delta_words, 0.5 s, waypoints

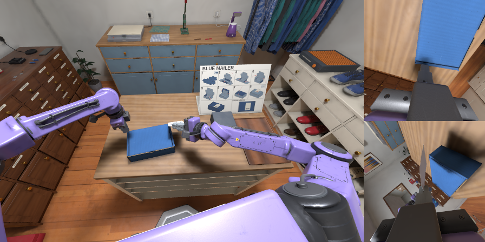R -27 497 362, -75 44 50, 10 82 -56, 0. L -279 553 376, 0 100 1, 23 1 -97, 0. Base. Head -16 52. Camera 1536, 0 79 62, 100 0 0

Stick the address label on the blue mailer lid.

R left 116 down 9 near 26 ccw 3 close 1 L right 0 B500500500
